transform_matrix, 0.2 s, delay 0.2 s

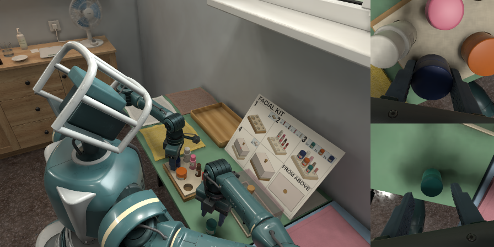R 301 -194 81, 0 0 -100, 34 -94 0, 51. L 357 112 44, 0 1 -100, -77 -63 0, 47. Base. Camera -69 -556 823, 47 66 -59, 82 -58 1
right matrix: 0.942 0.336 -0.003 0.301 0.336 -0.942 -0.001 -0.194 -0.003 0.000 -1.000 0.081; gripper: 0.051
left matrix: 0.635 -0.773 -0.003 0.357 -0.773 -0.635 0.005 0.112 -0.006 -0.001 -1.000 0.044; gripper: 0.047
base: 0.000 0.000 0.000

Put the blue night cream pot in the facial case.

left gripper: 0.059
